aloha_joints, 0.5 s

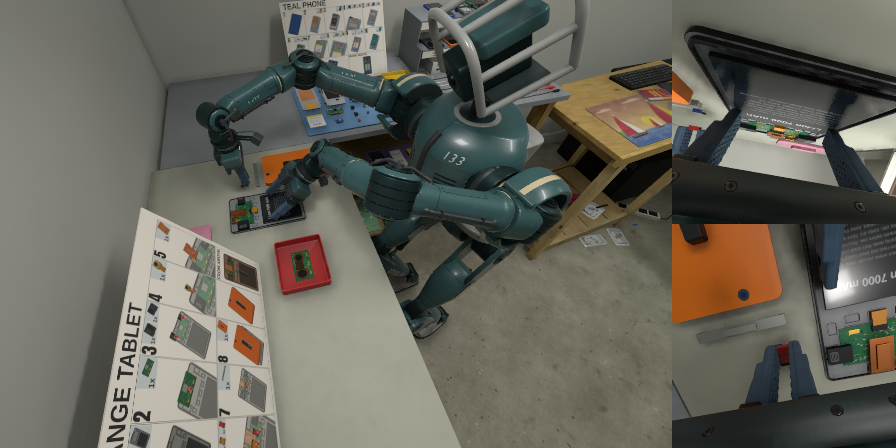R joints 108 38 -110 67 -69 93 -144, 546 -282 889, -12 1 -99, 16 99 -1, 12. L joints 111 -15 -113 85 -118 68 -76, 497 -168 873, 74 -12 -66, 15 99 0, 86. Torso joints 253. Base. Camera 563 432 1516, -24 -56 -79, -91 41 -1
[1.937, -0.255, -1.965, 1.490, -2.062, 1.188, -1.333, 0.79, 1.890, 0.657, -1.927, 1.177, -1.209, 1.632, -2.510, 0.11, 0.253, 0.000, 0.000, 0.000]

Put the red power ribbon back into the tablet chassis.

[1.927, -0.260, -1.971, 1.480, -2.048, 1.184, -1.348, 0.79, 1.905, 0.567, -1.932, 1.324, -1.247, 1.484, -2.284, 0.00, 0.252, 0.000, 0.000, 0.000]
